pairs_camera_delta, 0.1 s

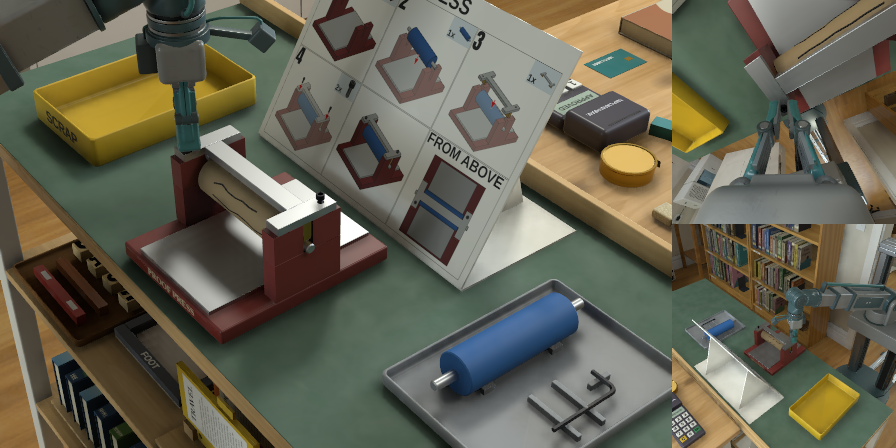R -172 -104 1281, 0 80 60, 17 59 -79, 9. Base. Camera 832, 0 -80 -60

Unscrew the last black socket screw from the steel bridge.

rotation rx=+0.0 ry=-2.3 rz=-1.7 grip=+15 | base forward=+0 left=+0 turn_left=+0.0
